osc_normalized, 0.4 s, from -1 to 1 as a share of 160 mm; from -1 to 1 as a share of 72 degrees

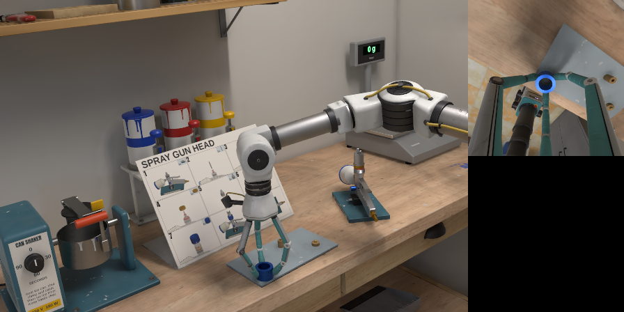R 597 69 911, 0 0 -100, -8 -100 0, 37, tips 0 -26 199, 21 12 199, -21 12 199. Base. Camera -165 798 1569, 71 -62 -33, -68 -73 -8

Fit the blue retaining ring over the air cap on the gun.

[0.002, -0.001, 0.209, 0.000, 0.000, 0.000, 0.75, 0.000, 0.000, 0.000, 0.000, 0.000, 0.000, 0.000, 0.000, 0.000, 0.000, 0.000, 0.000]
